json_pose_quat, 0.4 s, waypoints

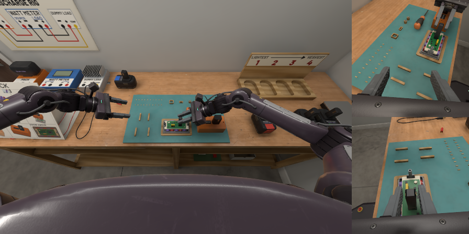R 453 -24 984, 0 82 -57, 100 0 0, 27. L 472 233 1041, 27 -74 -61, -94 -34 0, 73. Base. Head 0 58. Camera 125 1 1529, 53 0 -85, 0 -100 0
{"right": {"position": [0.453, -0.024, 0.984], "rotation": [0.326, -0.625, -0.628, -0.328], "gripper": 0.027}, "left": {"position": [0.472, 0.233, 1.041], "rotation": [0.251, 0.736, -0.515, 0.360], "gripper": 0.073}, "base": [0.000, 0.000, 0.000], "head": [-0.003, 1.012]}

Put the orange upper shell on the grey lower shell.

{"right": {"position": [0.455, -0.073, 1.014], "rotation": [0.327, -0.625, -0.628, -0.329], "gripper": 0.046}, "left": {"position": [0.472, 0.234, 1.041]}, "head": [-0.006, 1.011]}
